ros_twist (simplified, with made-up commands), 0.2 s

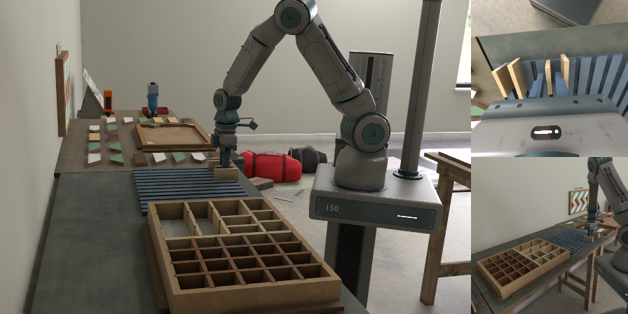R 9 -418 34, 0 0 -100, 88 47 -1, 22. Base. Camera 1538 -55 502, -94 -20 -26, -22 97 5

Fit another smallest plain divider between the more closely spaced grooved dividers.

twist: {linear: {x: -0.001, y: 0.000, z: -0.016}, angular: {x: 0.00, y: 0.00, z: 0.00}}
gripper: {position: 0.022}
cmd_vel: {linear: {x: 0.000, y: 0.000}, angular: {z: 0.00}}
